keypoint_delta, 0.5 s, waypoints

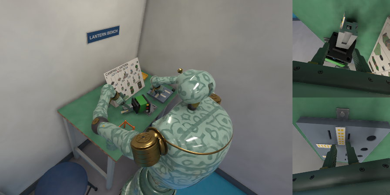R 293 879 1030, 35 87 34, -90 21 38, 24. L 15 831 787, 66 72 21, -46 17 87, 60. Base. Camera 923, 14 67 73, 98 -20 0

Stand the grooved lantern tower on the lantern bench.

R500500500 L507552501502498502502499502 B500500500
